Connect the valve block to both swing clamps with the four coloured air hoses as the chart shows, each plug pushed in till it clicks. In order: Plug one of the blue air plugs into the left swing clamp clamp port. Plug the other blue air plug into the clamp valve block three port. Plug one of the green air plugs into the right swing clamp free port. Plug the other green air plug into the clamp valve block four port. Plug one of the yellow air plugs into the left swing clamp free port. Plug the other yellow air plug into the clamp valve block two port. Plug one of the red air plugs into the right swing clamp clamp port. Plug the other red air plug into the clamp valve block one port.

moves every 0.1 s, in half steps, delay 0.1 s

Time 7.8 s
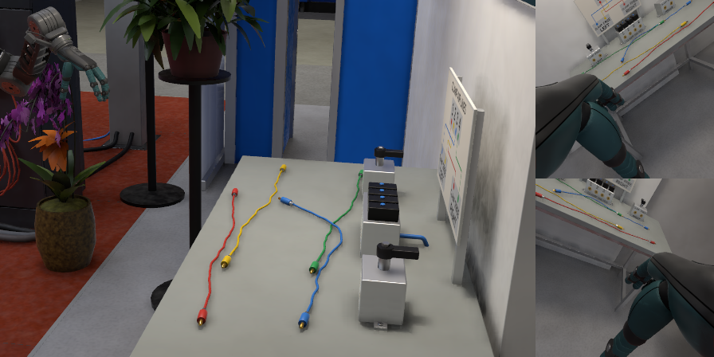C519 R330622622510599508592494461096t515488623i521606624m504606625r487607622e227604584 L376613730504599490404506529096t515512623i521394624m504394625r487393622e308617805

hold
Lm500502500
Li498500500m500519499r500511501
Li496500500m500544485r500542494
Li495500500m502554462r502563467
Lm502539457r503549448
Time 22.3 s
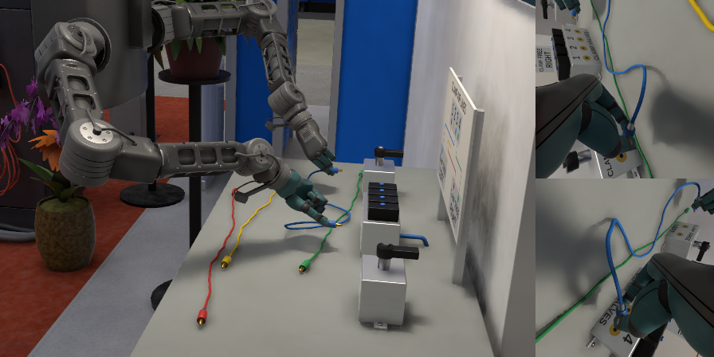C519 R535653615575553461524533591004t514533624i516558625m507545563r490543556e420601565 L546653706564573522491478597003t514466624i517441625m507455562r490456555e495564792

R516510531495476506500t502515495i502487495 L522510518501536498500t503475490i504525489e485506524
R525516523498476506500 L530518517498536496500t503476491i504523490
R528516510498478506500 L532520511497532497500t504475490i504524489
R524512502497482503500t503515495 L527514505497526497500t504482494i501517493
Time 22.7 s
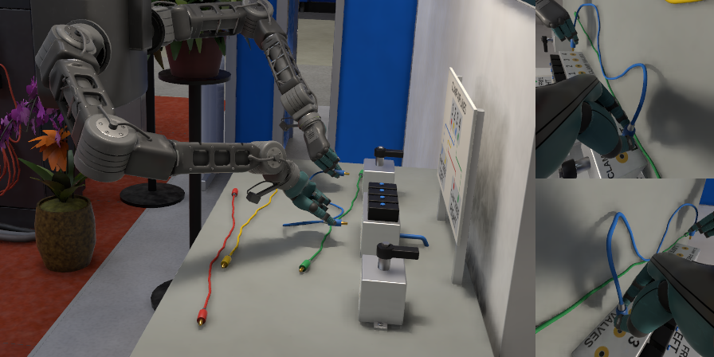C519 R539656622579555473507537593004t514533624i516559625m507545563r490543556e427599566 L551656709569572504516478596002t512465624i519442626m507455562r490456555e492565798

R515510497497490503500 L518508500498516499500t505486496i499514495
R504506498499496502500 Lt507486496i501513495
Lt506485495
L499502502500500500500
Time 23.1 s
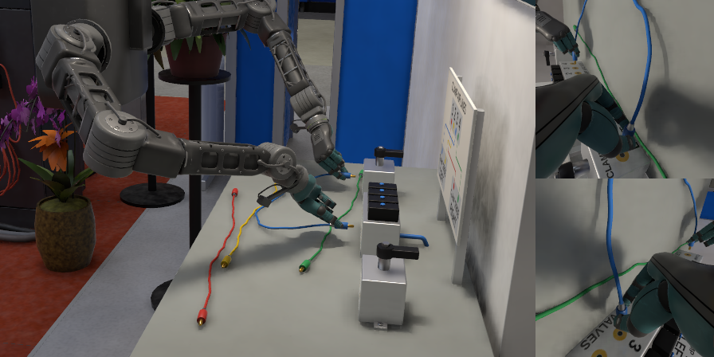C519 R542658622580556477500538592004t514533624i516559625m507545563r490543556e430598568 L554657709570572497525479594003t515466624i516441625m507455562r490456555e494560794

L500500500
Lt502485495
R501500498 L504500498
R505500494 L510500498
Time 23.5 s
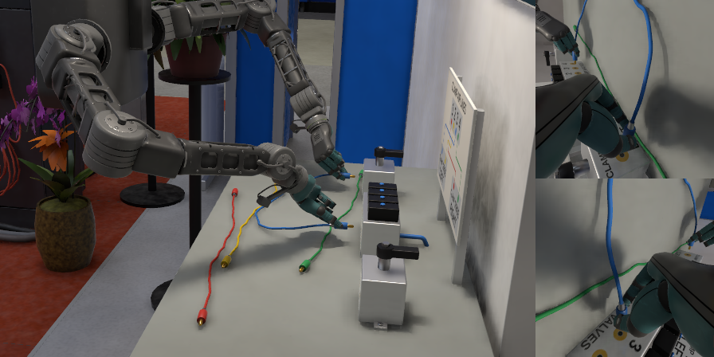C519 R542658622580556477500538592004t514533624i516559625m507545563r490543556e430598568 L555657709570572497526479594003t515466624i517441625m507455562r490456555e494560794

R512500492 L515498497
R516500493 L517498498
R515500494 L515498497
R513498497 L513500497
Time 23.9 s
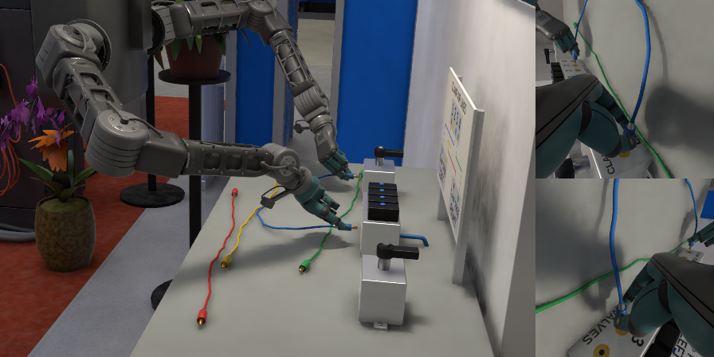C519 R544658620580556477500538592004t514533624i516559625m507545563r490543556e432597568 L557657709570572497526479594003t515466624i517441625m507455562r490456555e495559792

R510498498 L510500498
R508498499 L508500499
R508500499500502500500 L507500498500498500500
R509500502500506500500 L505500497500494500500
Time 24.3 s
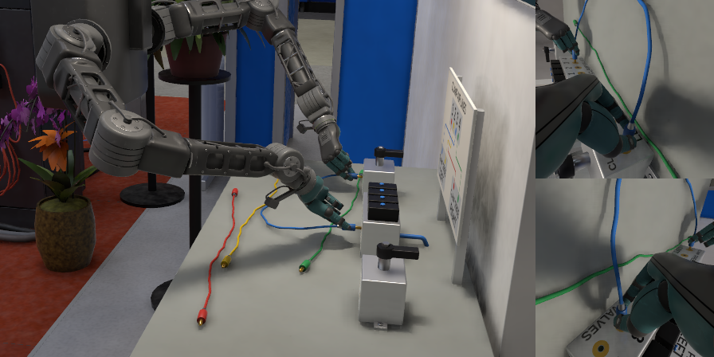C519 R546658620579556477500538592004t514534624i516559625m507545563r490543556e433598569 L560657709570572497525479595003t515466624i517441625m507455562r490456555e496558789

R506500502500508500500 L505500497500492500500
R506500502498508499500e503498505 L504500498500492500500
hold
R504498501500502500500 L504498498500498497500t501485495
